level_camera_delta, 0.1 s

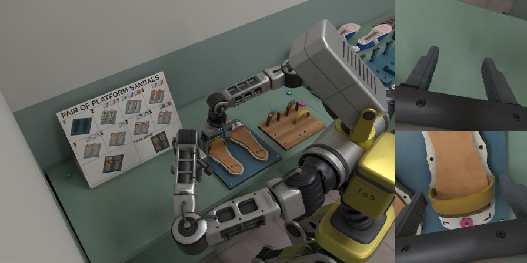R 49 1007 954, 0 100 0, -82 0 -57, 96. L -49 960 736, 0 100 0, -81 0 -59, 56. Base. Camera 1060, -2 70 72, 100 3 0

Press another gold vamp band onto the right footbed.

R510469506 L500500500500500500500 B500500500
